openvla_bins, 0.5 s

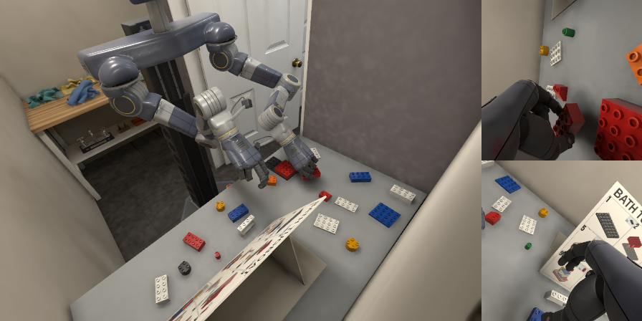R 33 44 671, 13 73 68, 66 45 -61, 72, tips 15 3 125, 24 90 125, 6 90 125, -10 40 66, -21 40 60. L 246 40 815, 67 48 57, -16 -66 74, 12, tips 15 -30 124, 15 -69 125, 7 -43 65, -10 -41 57, -21 -41 52. Base. Camera 651, -13 -73 -67

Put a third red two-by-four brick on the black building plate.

128 128 128 128 128 128 192 128 128 128 128 128 128 128 128 128 128 128 128 128 128 128 100 96 131 136 175 173 1 128 128 128 128 128 128 128 127 127 127 127 127 128 127 127 128 128 128
